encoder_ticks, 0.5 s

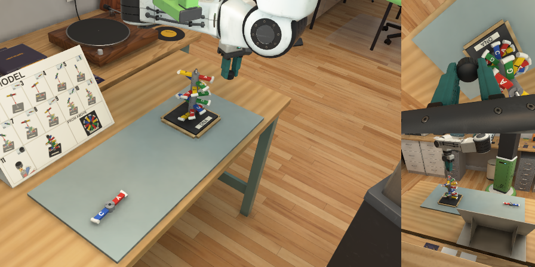R joints -26 81 102 116 -76 -83 -86, 638 -198 1026, 0 0 -100, 11 99 0, 30. Torso joints 562. Base. Camera -176 612 1683, 58 -51 -63, -59 -80 10
1753,2970,3207,3365,1178,1098,1075,30,562,0,0,2048

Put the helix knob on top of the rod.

1658,3007,3151,3305,1113,1075,996,0,563,0,0,2048
